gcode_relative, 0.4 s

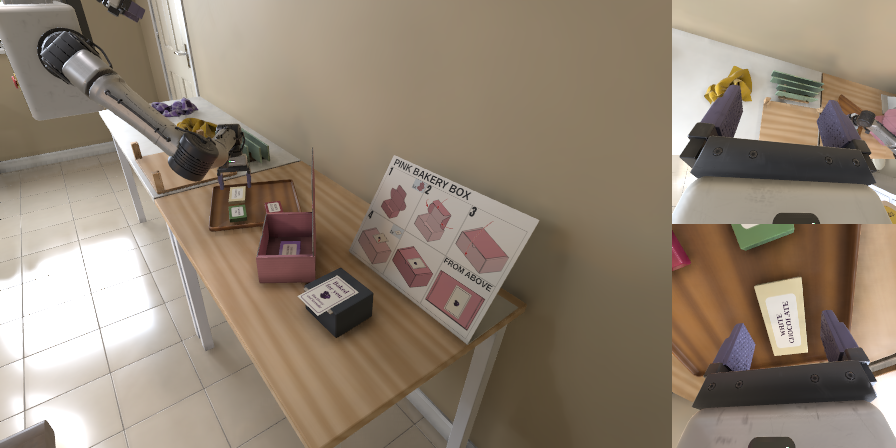R 399 -271 835, -11 -20 -97, -89 46 0, 83. L 358 359 1333, 80 -15 -58, -6 -98 18, 94. Base. Camera -70 -1465 1449, 52 67 -53, 79 -61 0

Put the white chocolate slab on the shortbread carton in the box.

T1 G91 G1 X0.4 Y0.2 Z-26.4
